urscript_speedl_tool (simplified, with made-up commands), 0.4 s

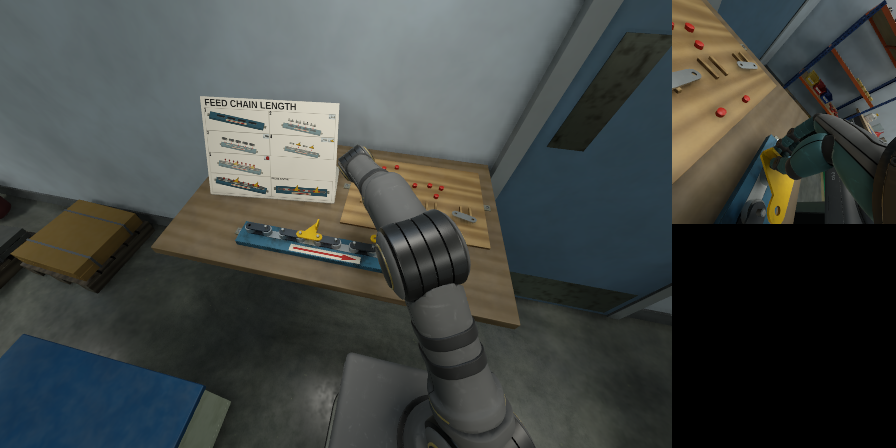R 149 547 438, 0 100 -4, 96 -1 -29, 0, tips 12 33 104, 19 44 105, 6 44 105. Base. Head 13 50. Camera 1504, 0 77 64, 100 0 0

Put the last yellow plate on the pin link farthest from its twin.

speedl(in_tool([0.003, -0.002, 0.038, 0.00, 0.00, 0.00]), a=5)
rq_move(255)
set_thumb([0.000, 0.000, 0.000])
set_index([0.000, 0.000, 0.000])
set_middle([0.000, 0.000, 0.000])
set_base([0.000, 0.000, 0.000])
set_head([0.00, 0.00])
